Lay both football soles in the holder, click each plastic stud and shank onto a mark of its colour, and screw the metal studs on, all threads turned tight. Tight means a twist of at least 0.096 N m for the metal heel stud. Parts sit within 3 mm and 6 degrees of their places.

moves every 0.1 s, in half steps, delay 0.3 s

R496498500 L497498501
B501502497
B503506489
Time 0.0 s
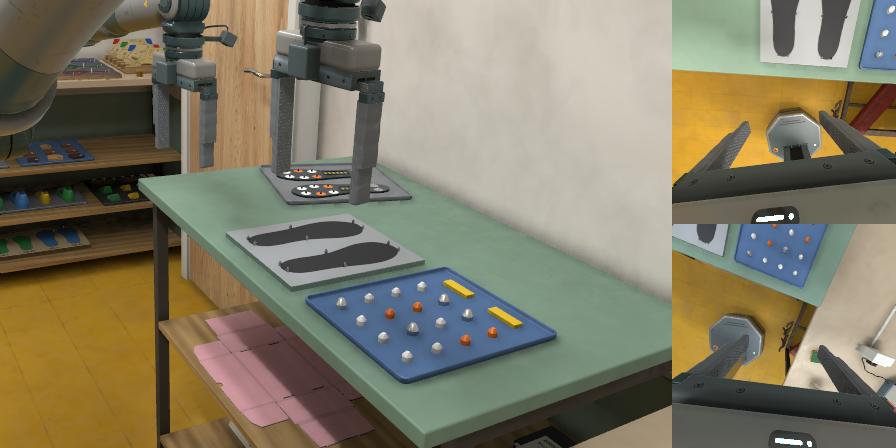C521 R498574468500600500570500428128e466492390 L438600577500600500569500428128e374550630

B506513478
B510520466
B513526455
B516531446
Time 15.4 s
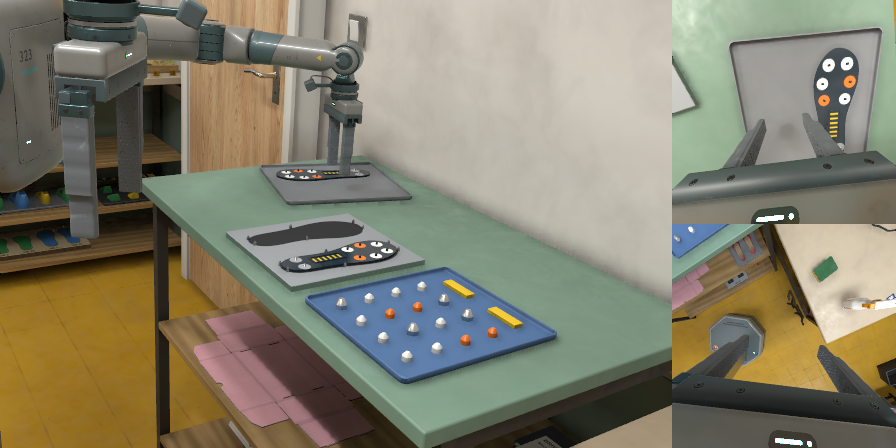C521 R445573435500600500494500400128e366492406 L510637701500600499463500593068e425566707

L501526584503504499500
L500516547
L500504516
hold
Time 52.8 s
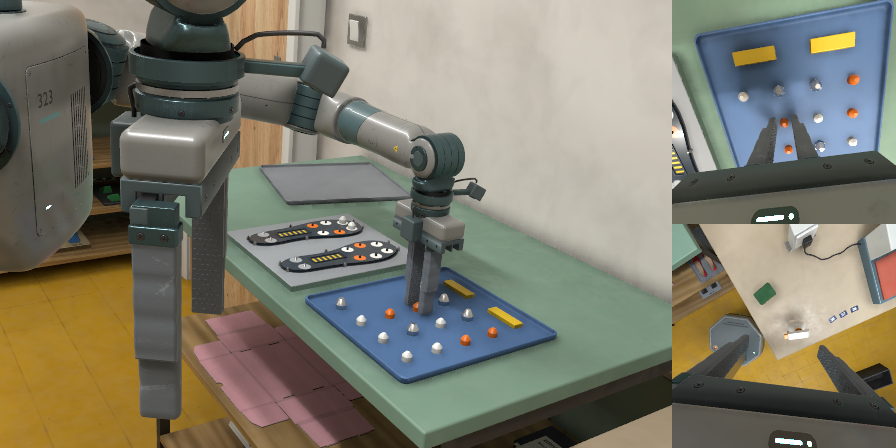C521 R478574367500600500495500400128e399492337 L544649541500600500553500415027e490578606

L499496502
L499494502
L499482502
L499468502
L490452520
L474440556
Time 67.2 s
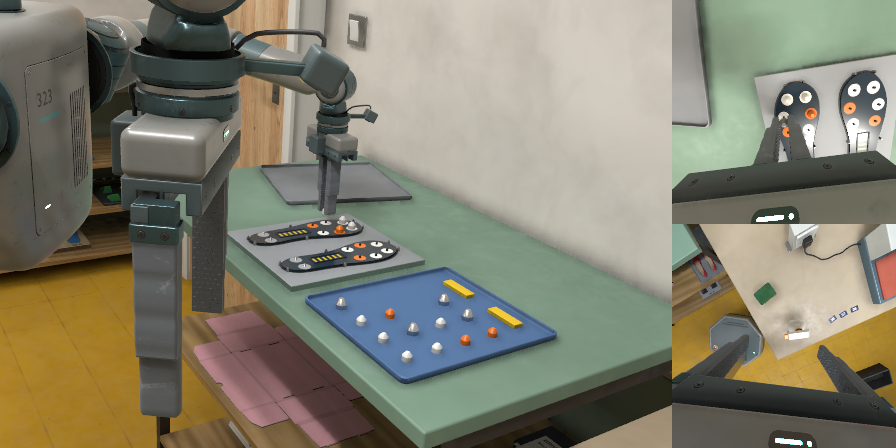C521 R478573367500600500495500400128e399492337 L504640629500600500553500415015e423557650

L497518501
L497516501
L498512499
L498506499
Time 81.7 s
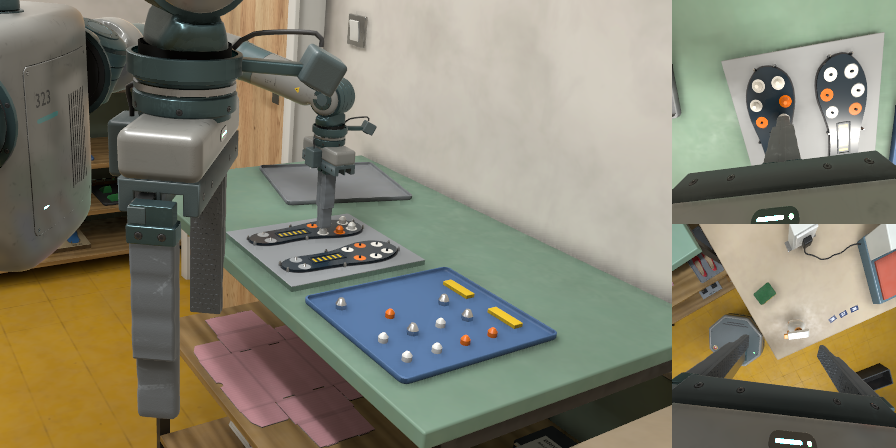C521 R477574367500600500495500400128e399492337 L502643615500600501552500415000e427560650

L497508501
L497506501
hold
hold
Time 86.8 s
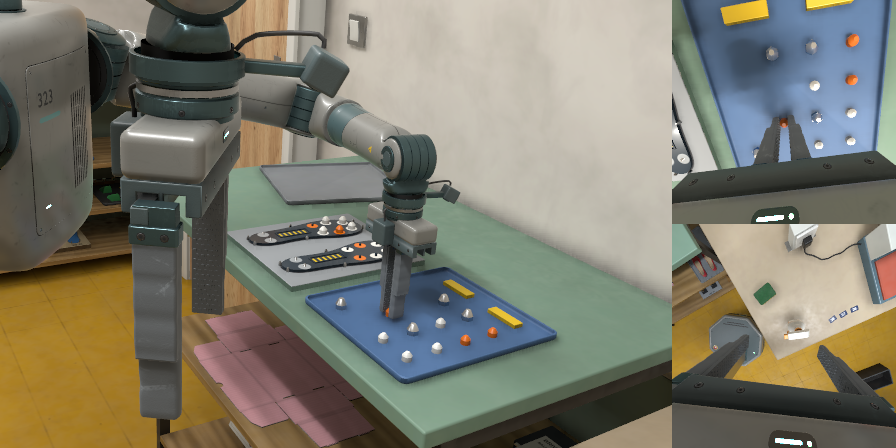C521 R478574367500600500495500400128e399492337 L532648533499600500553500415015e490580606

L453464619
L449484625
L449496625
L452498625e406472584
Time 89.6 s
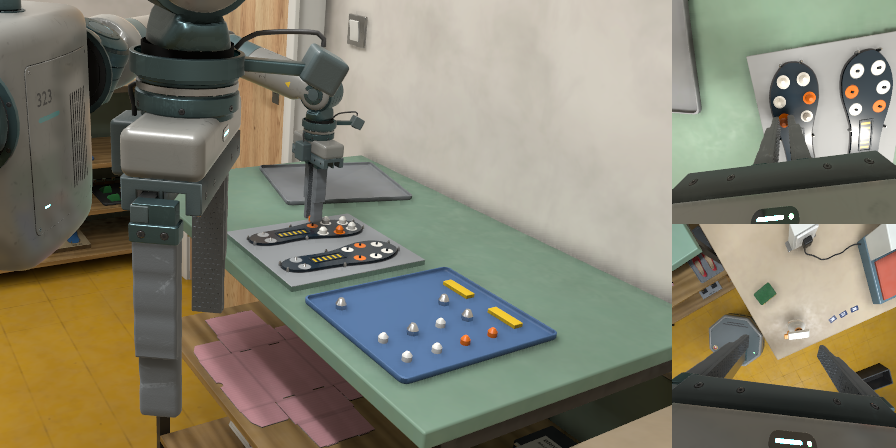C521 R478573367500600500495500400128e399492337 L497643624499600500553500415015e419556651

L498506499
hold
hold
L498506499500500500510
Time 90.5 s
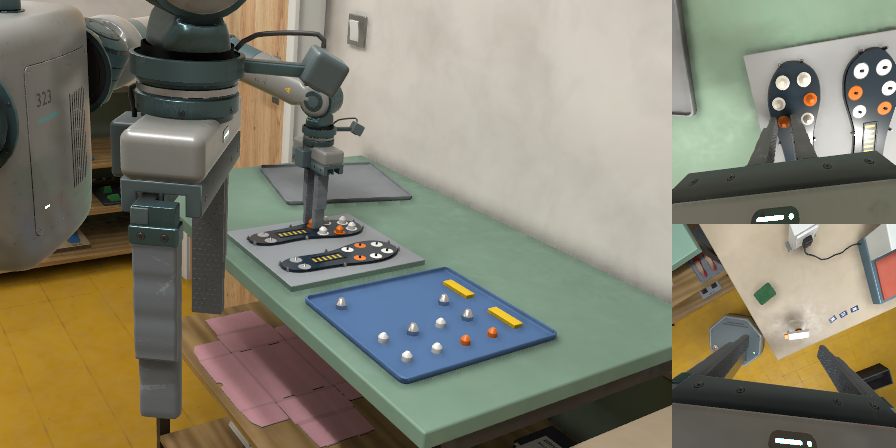C521 R478574367500600500495500400128e399492337 L497646624499600500553501415021e420557651

L498464499
L498464499
L497476498500500500479
L497490498
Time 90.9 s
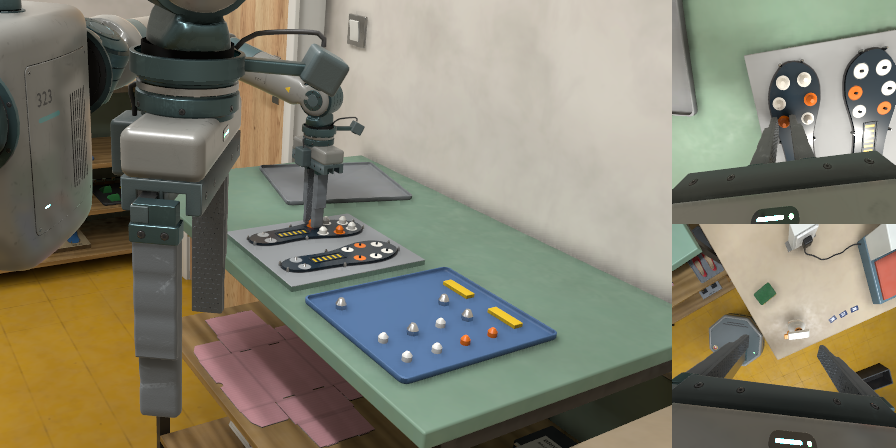C521 R478573367500600500495500400128e399492337 L497645624499600500553501415021e419556651

hold
L498502499
L498506499
L498516499
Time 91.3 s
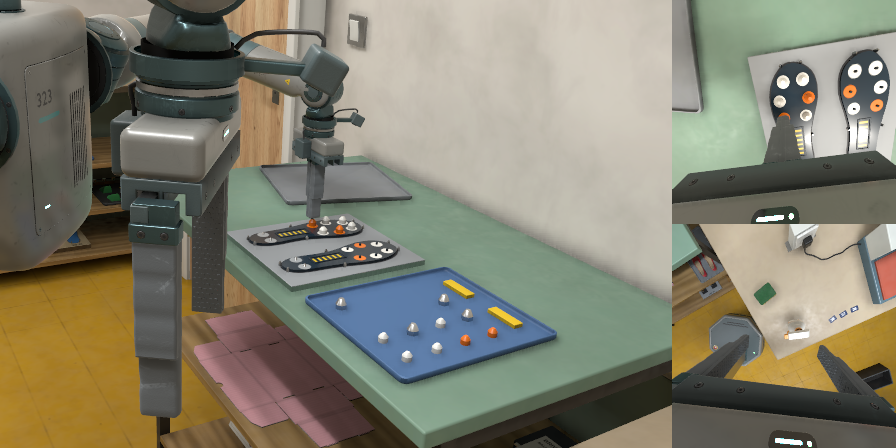C521 R478573367500600500495500400128e399492337 L496641624499600500553501415000e418556651

L498524499
L498530499
L497538501
L497538501
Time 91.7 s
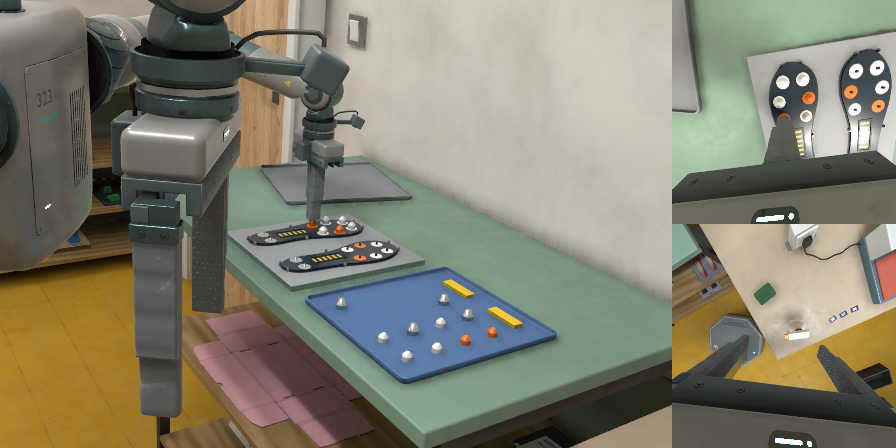C521 R478573367500600500495500400128e399492337 L497643624500600500553501415000e419556651

L497536501
L497522501
L496508500
L496506500
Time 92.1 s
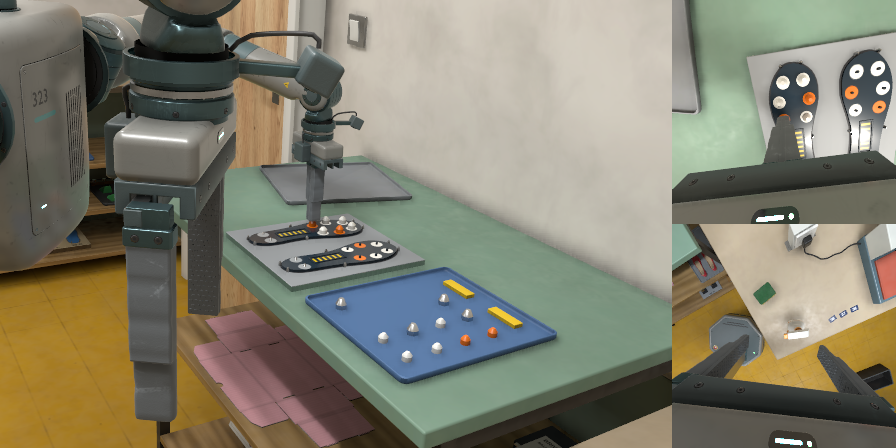C521 R477574366500600501495501400128e399492337 L497643624501600501553501415000e419556651

hold
hold
hold
L498506499
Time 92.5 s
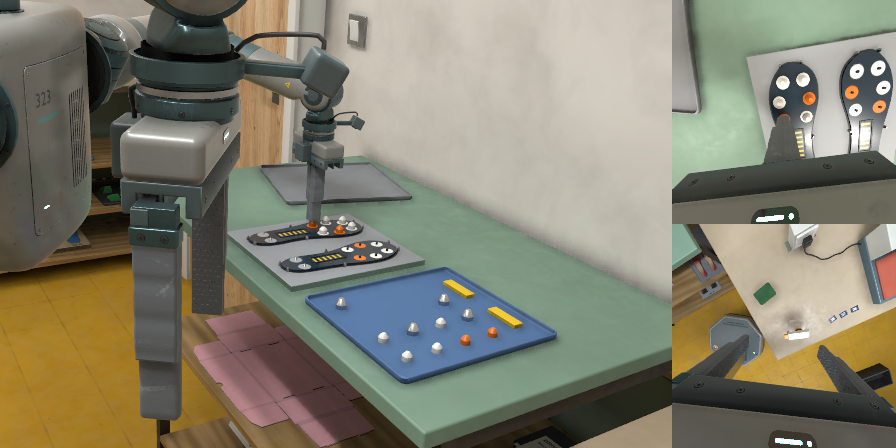C521 R478574367500600500495500400128e399492337 L497643624500600501553501415000e419556651

hold
L498498499
L498488499
L508476479
L529466443
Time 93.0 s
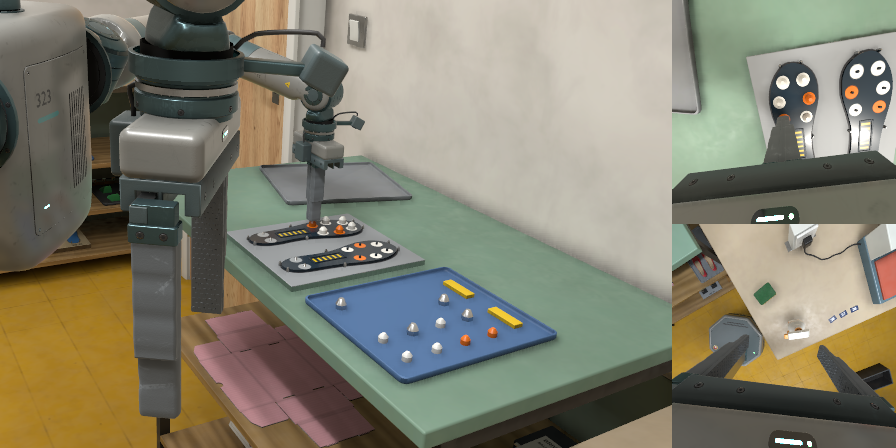C521 R477573367500600500495500400128e399492337 L497643624500600501553501415000e419556651

L550468409
L562480388e597530481
L566490381500500500527
L566496381
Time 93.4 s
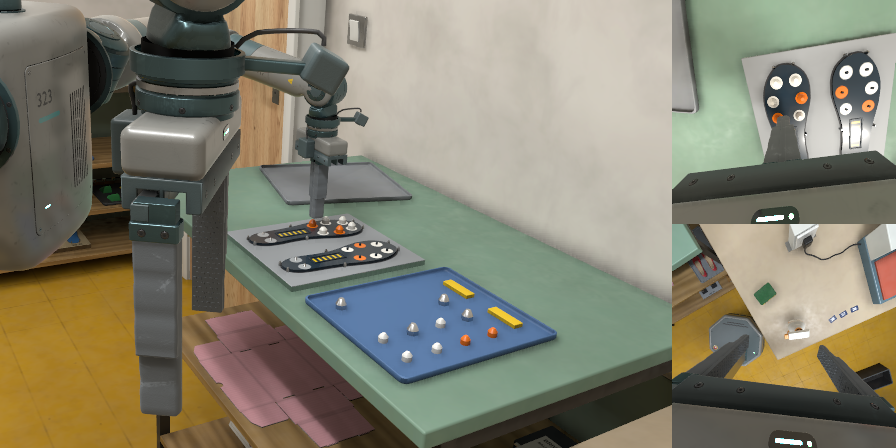C521 R477573367500600500495500400128e399492337 L499640619500600500553500415000e421556651

L566498381
L565498383
L564498380
L564498380
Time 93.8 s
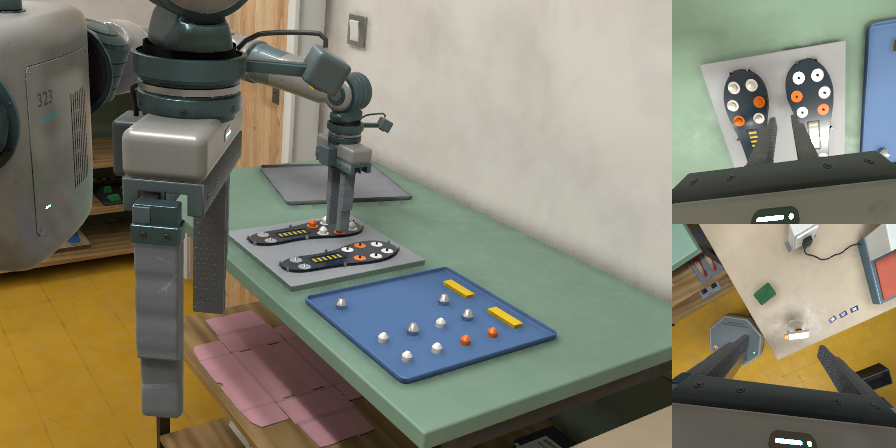C521 R478574367500600500495500400128e399492337 L510638600499600501553501415027e437562647

L566498381
L566498381
L565498383e604518422
L564498380e600516418
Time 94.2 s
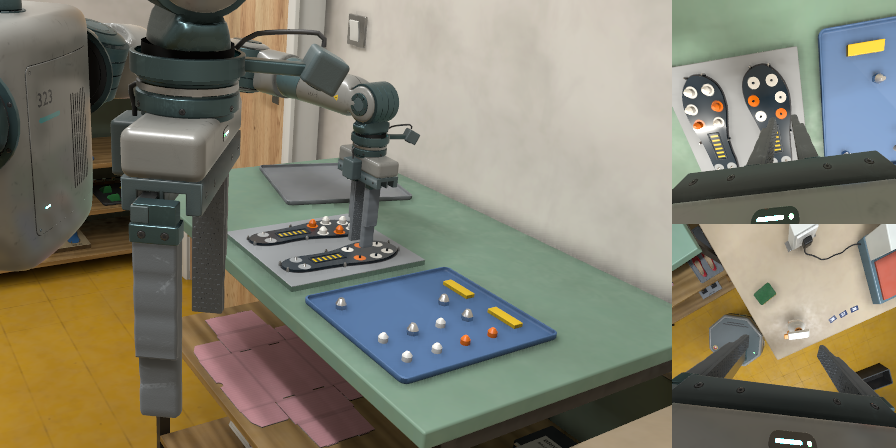C521 R478573367500600500495500400128e399492337 L521638581499600501553501415027e456567638

L565498383e597514411
L565498383e594514405
L565500383e590510400
L566500381
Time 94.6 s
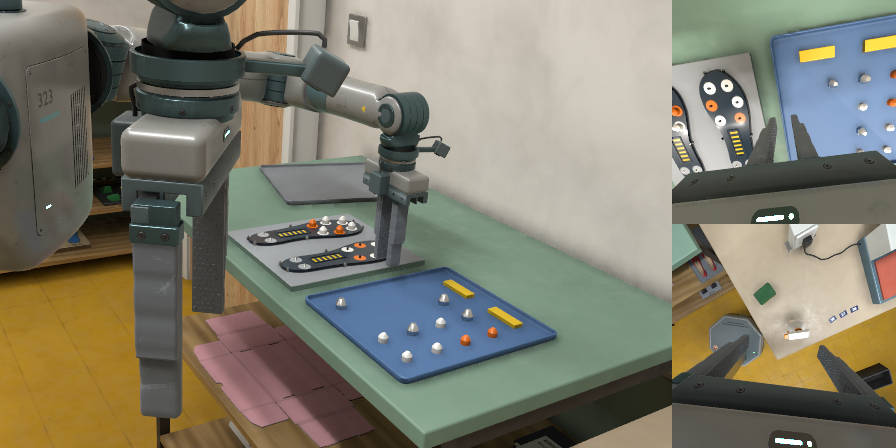C521 R478574367500600500495500400128e399492337 L533638562499600500553501415027e474571626

L566510381
L565526383
L553532403
L532524438
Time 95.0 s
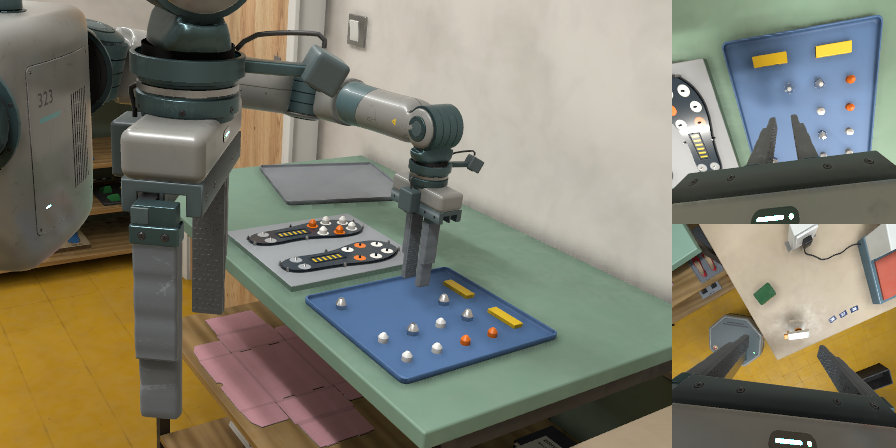C521 R478574367500600500495500400128e399492337 L544638542499600501553501415027e489573610

hold
hold
hold
hold
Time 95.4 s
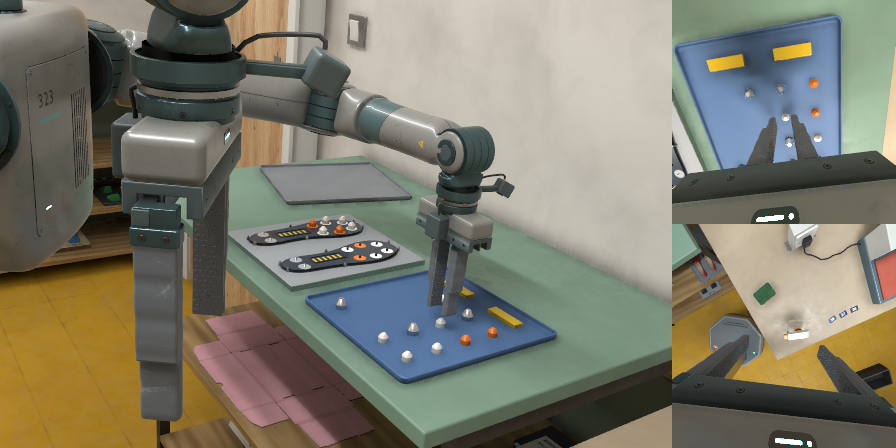C521 R478574367500600500495500400128e399492337 L552643527499600501553501415027e499575594

hold
hold
L498498503
L500498504
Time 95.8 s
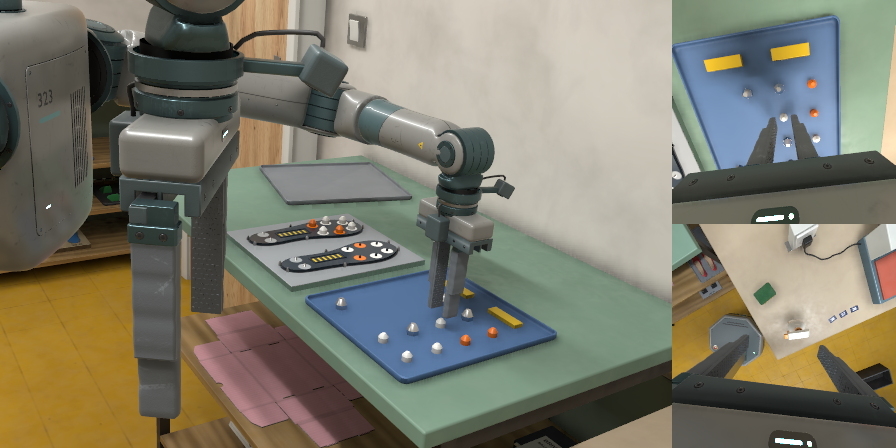C521 R477574367500600500495500400128e399492337 L552643527499600500553501415027e499575593

hold
hold
hold
hold
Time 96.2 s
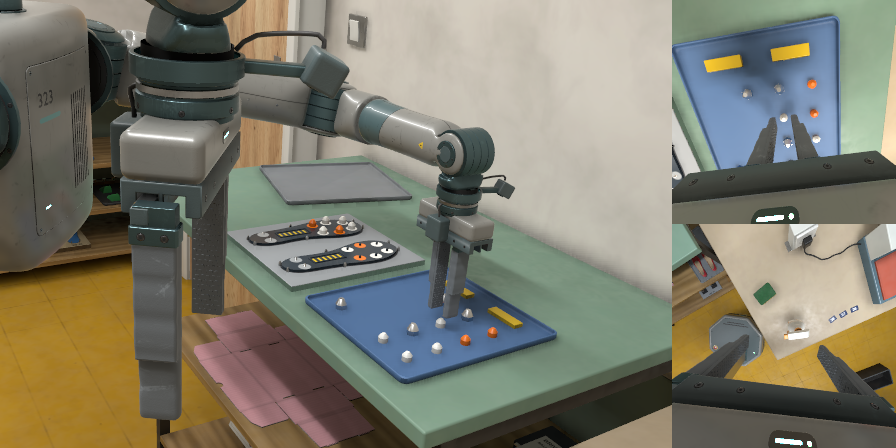C521 R478574367500600500495500400128e399492337 L552643527499600500553501415027e499575593

L497514501
L499530502
L498536503
L499530502
hold
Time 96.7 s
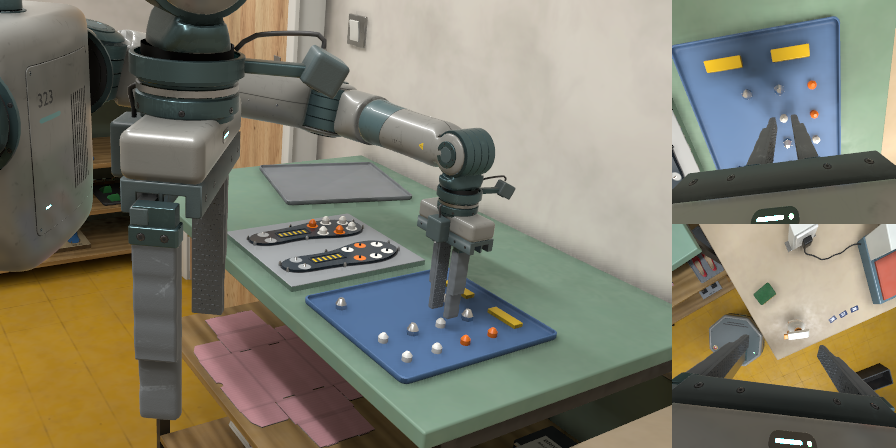C521 R478574367500600500495500400128e399492337 L553644527500600500553501415027e499576593

L497508501
hold
L496500502500498500473
hold
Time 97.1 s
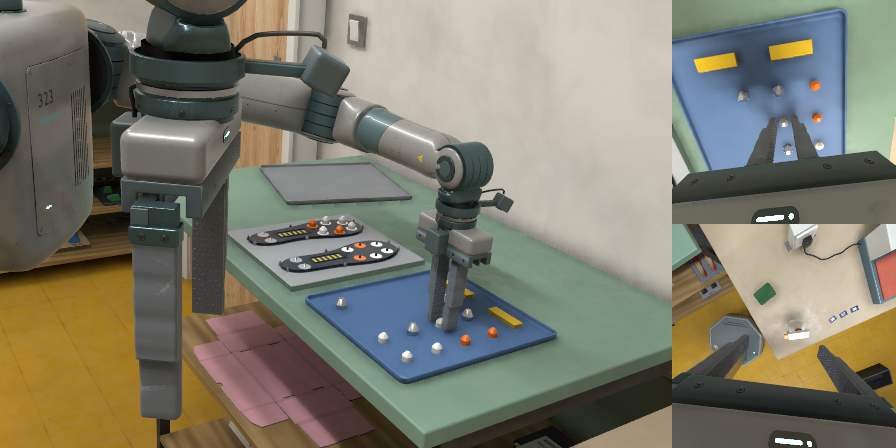C521 R478574367500600500495500400128e399492337 L553649527499600500553501415027e499578593

hold
hold
L499498502
L499496502
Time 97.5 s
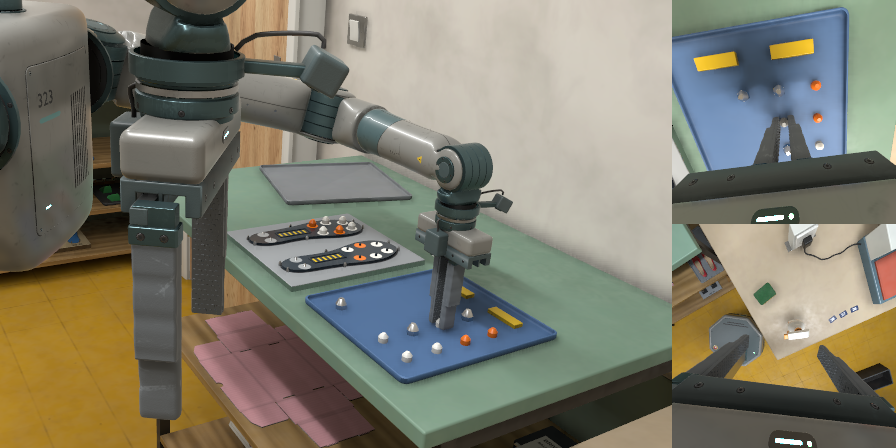C521 R478574367500600500495500400128e399492337 L552649527499600500554501416015e499579593

L499490502
L499476502
L496460507
L486446538
L477440575
L468452604
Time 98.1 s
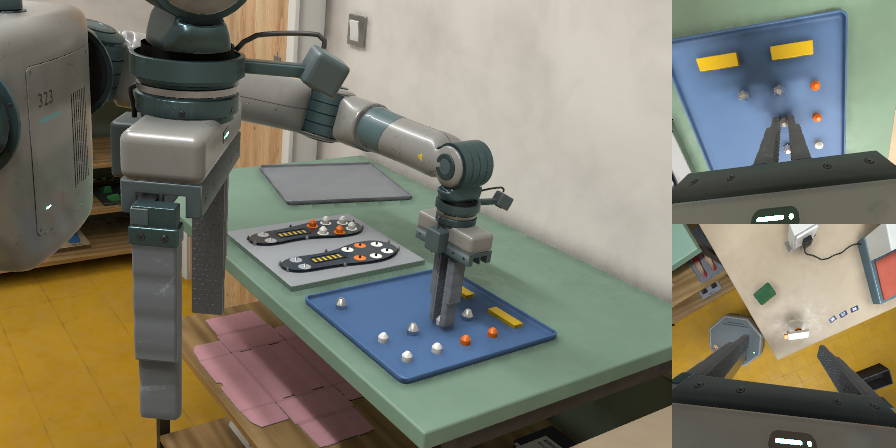C521 R478574367500600500495500400128e399492337 L553647527499600501554501416015e499578593

L465474619
L464490620
L464498620
L465498619
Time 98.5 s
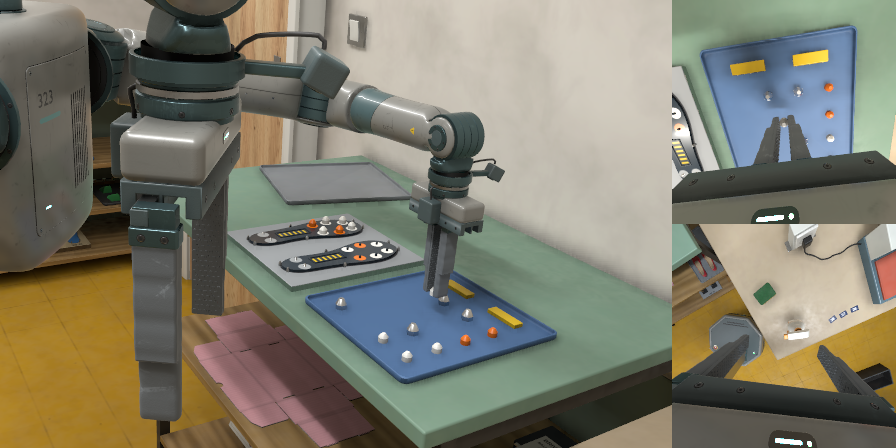C521 R478574367500600501495501400128e399492337 L549639539500600500553500416015e495573601

L463498617
L463498617
L463498617
L465498619
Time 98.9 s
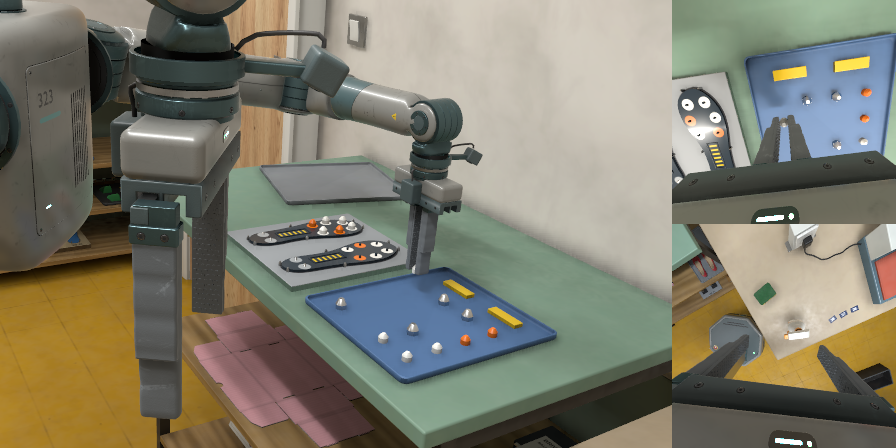C521 R478574367500600500495500400128e399492337 L544638558500600500553500416015e484572616

L465500619
L465500619
L465502619
L463508617
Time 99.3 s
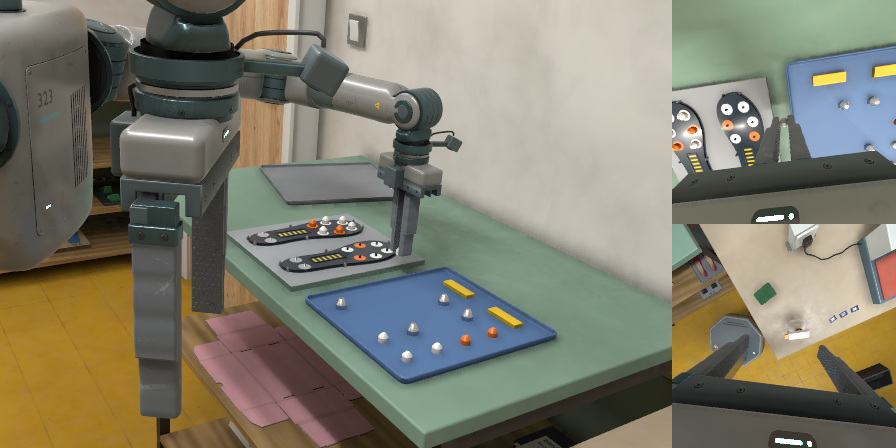C521 R478574367500600500495500400128e399492337 L538638577500600500553500415015e472570628

L464514611
L474512580
L485506545
hold
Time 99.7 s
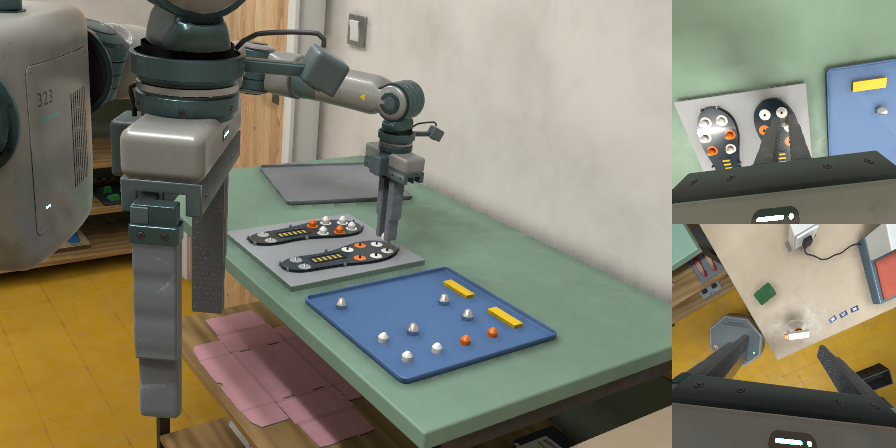C521 R478574367500600500495500400128e399492337 L532639597499600500554500416015e459568637

hold
hold
hold
hold
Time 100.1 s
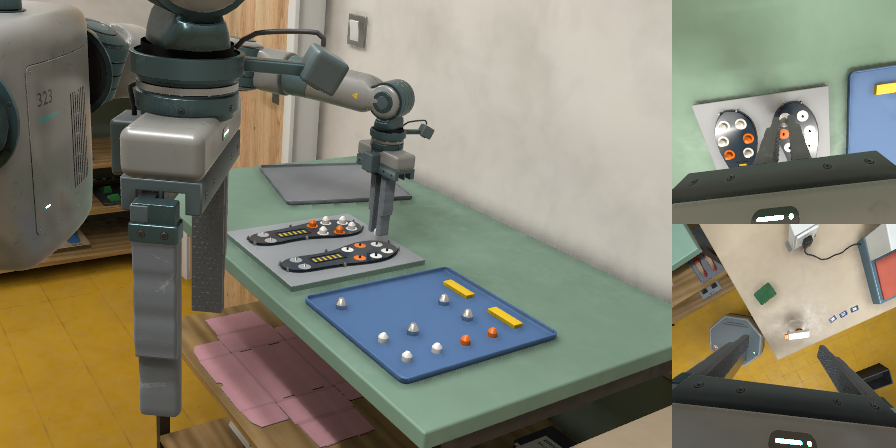C521 R478573367500600500495500400128e399492337 L530641605499600500553500416015e453567640

hold
L497496498
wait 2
L498498499
hold
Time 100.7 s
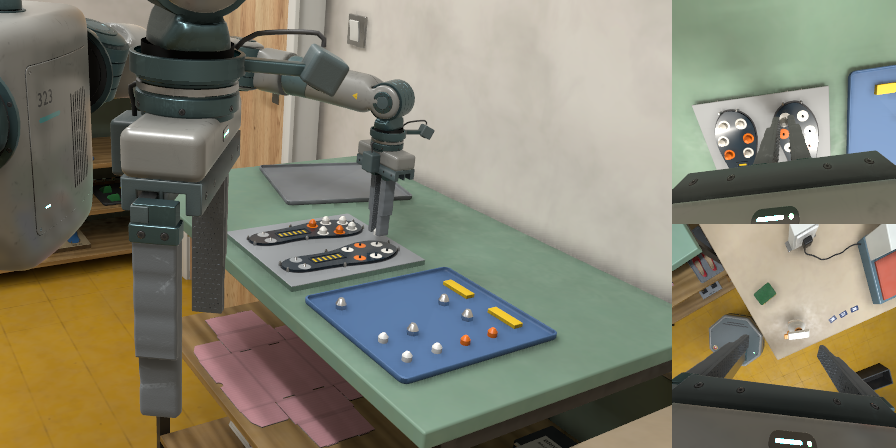C521 R478573367500600500495500400128e399492337 L530641605499600500554501416015e453567640

hold
L499510497
L498518496
L498524496
L497520498
L497518501
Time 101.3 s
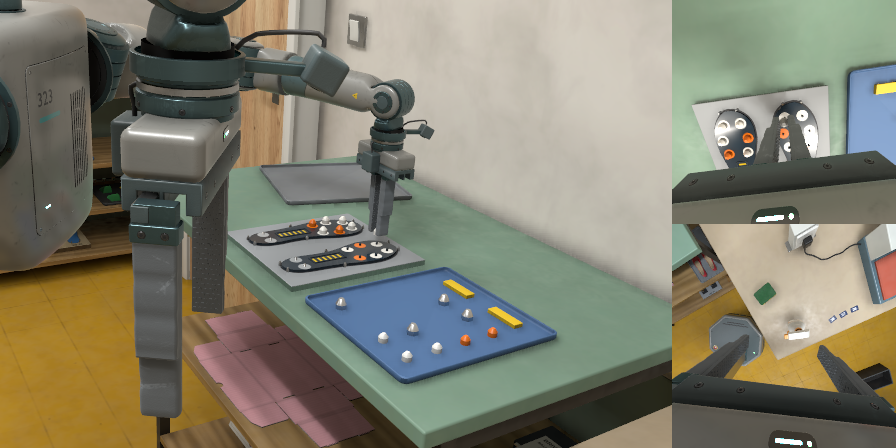C521 R478574367500600500495500400128e399492337 L530641604499600500554501416015e453567640

L497516501
L497512501
hold
hold
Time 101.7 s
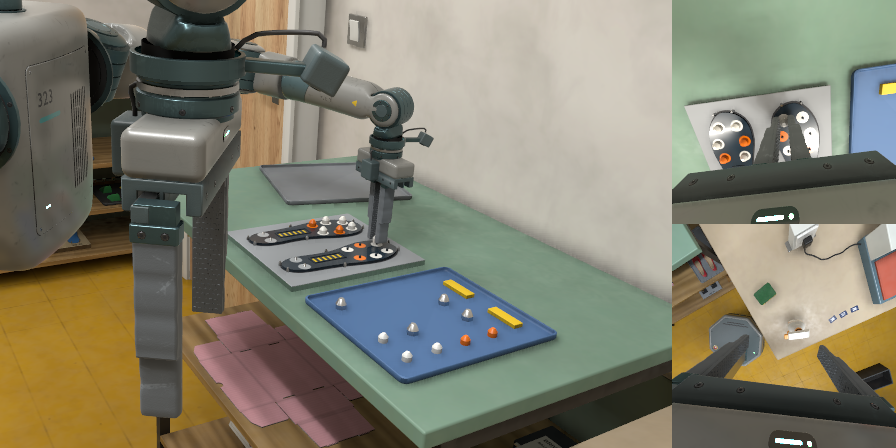C521 R478574367500600500495500400128e399492337 L530645604499600500554501416015e453568640

hold
L498504499500500500510
L498504499500500500506
hold
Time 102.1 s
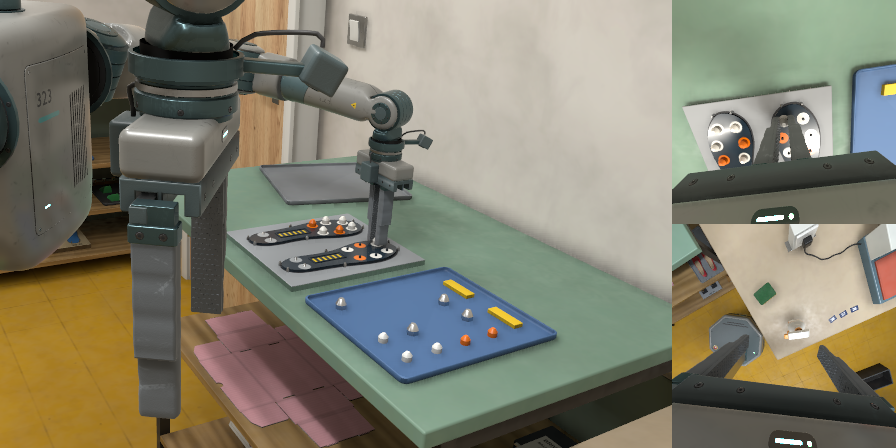C521 R477574367500600500495500400128e399492337 L530645604500600500554501416015e453569640

L497500501
L497494501
L497480501
L498464499
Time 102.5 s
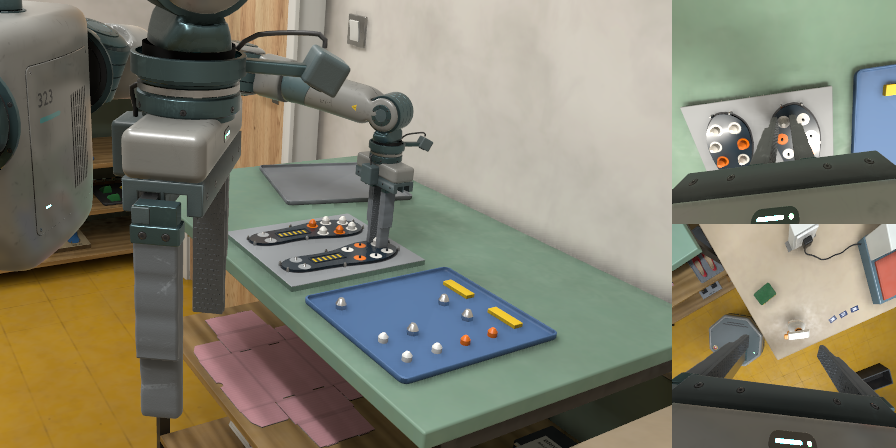C521 R478574367500600500495500400128e399492337 L530646604499600500554501416021e453569640

L498464499
L498476499500500500479
hold
hold
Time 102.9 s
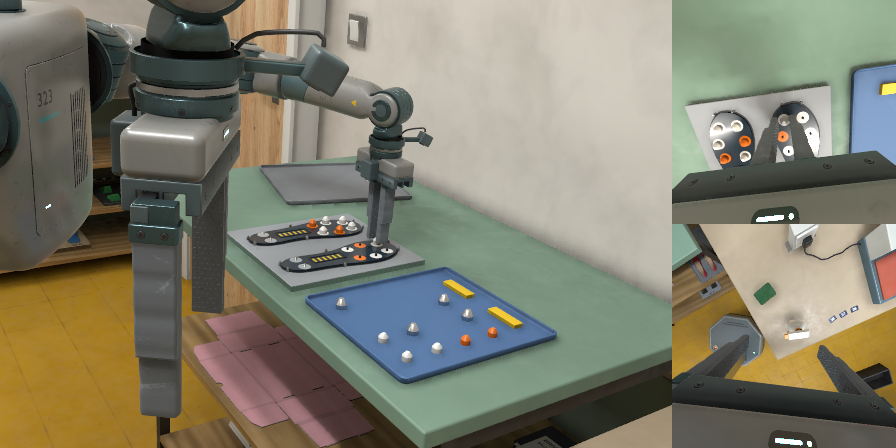C521 R478573367500600500495500400128e399492337 L530643604500600500554501416021e453568640

L498502499
L498508499
L497516501e503496499
L497524501e504504498
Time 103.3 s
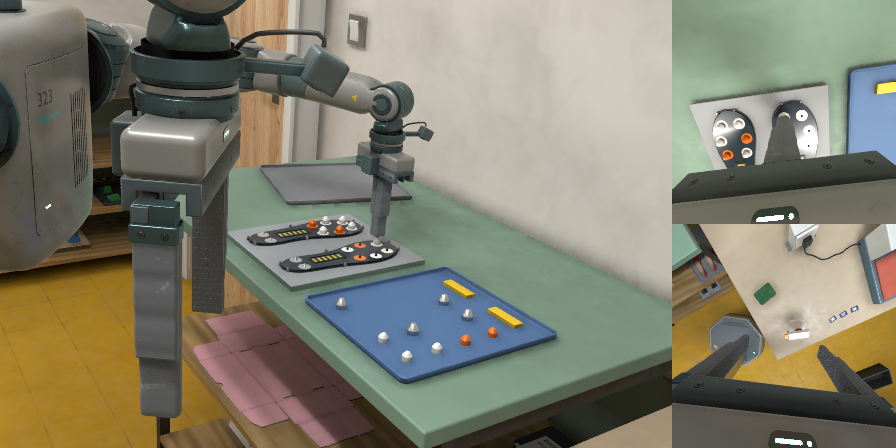C521 R478574367500600500495500400128e399492337 L529641604499600500554501416000e453567640

L499528502e504504498
L497538501
L499538502
L499536502
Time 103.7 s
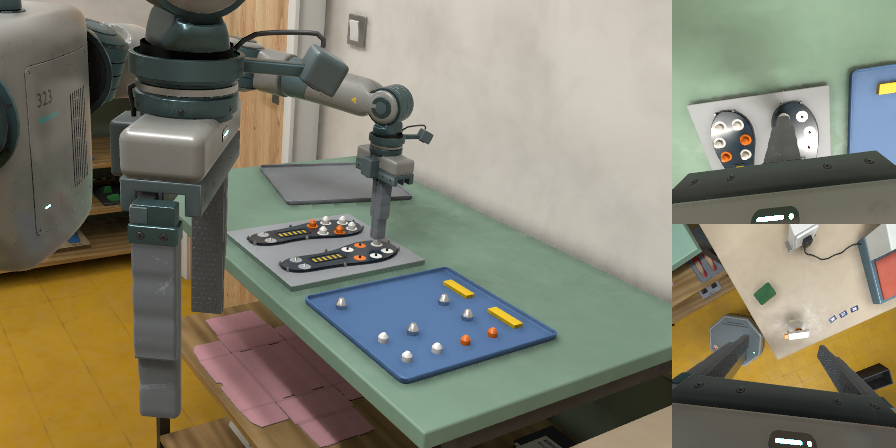C521 R477574367500600500495500400128e399492337 L530643604500600500554500416000e453567640

L499522502
L497508501
L497504501
hold
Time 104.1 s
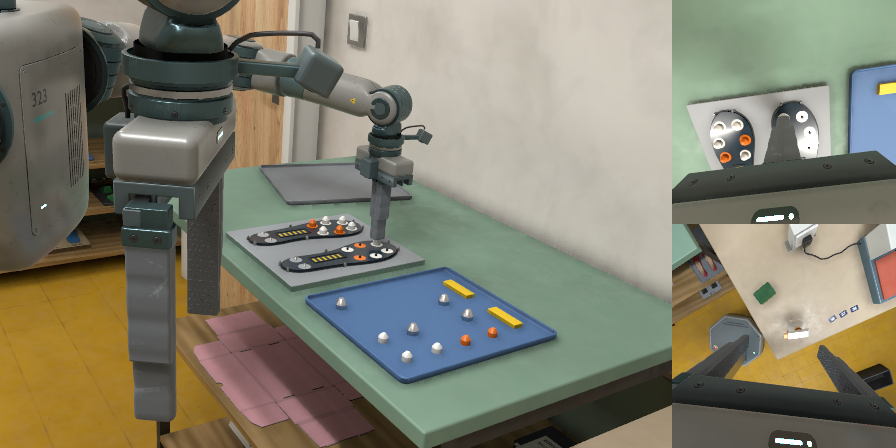C521 R477574366500600501495501400128e399492337 L529643604500600501554501416000e454567640

hold
hold
hold
hold
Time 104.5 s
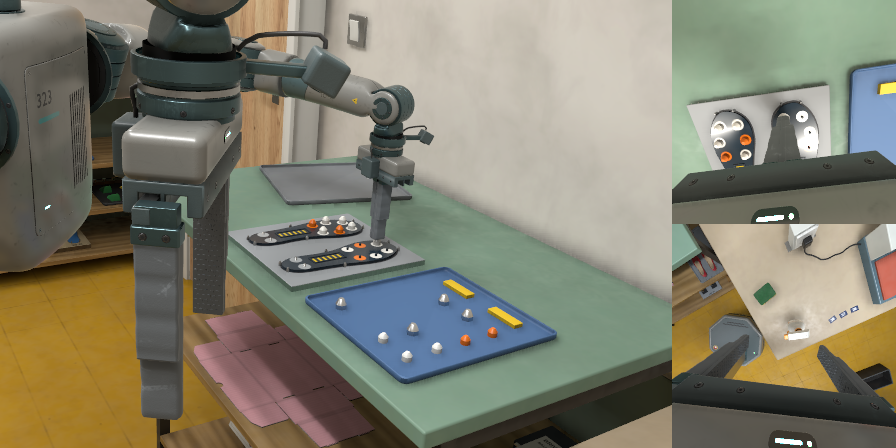C521 R478574367500600500495500400128e399492337 L529643604499600501554501416000e454567640

L499494502
L499482495
L498470457
L496464412
L495474376
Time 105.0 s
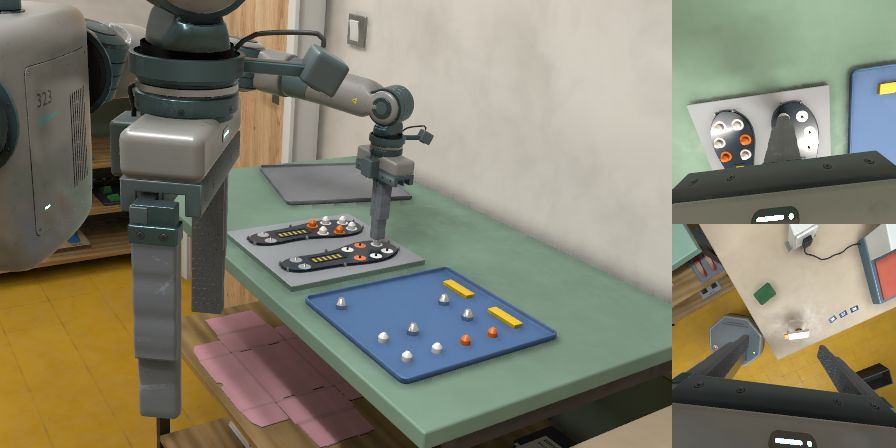C521 R478574367500600500495500400128e399492337 L529643604499600501554501416000e453567640

L494486361500500500527
L493494359
L496498358
L495498360e576516443
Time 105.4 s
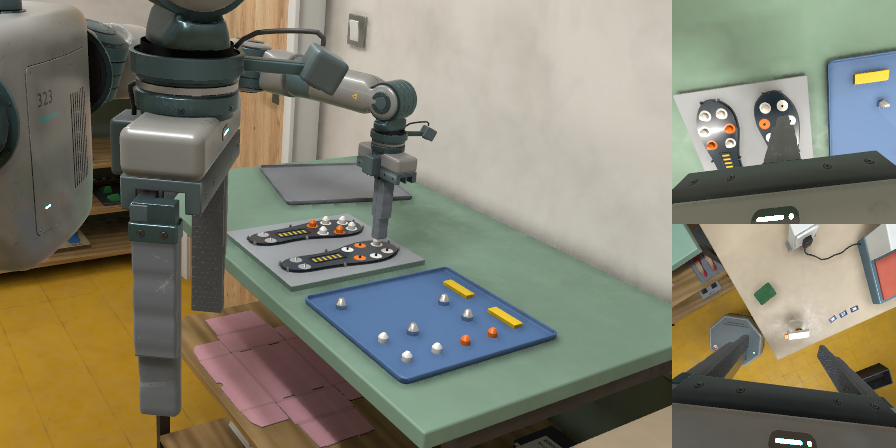C521 R477573367500600500495500400128e399492337 L529638590500600501554501416000e457567638

L495498360e581512434
L495498360
L495498360
L493498359
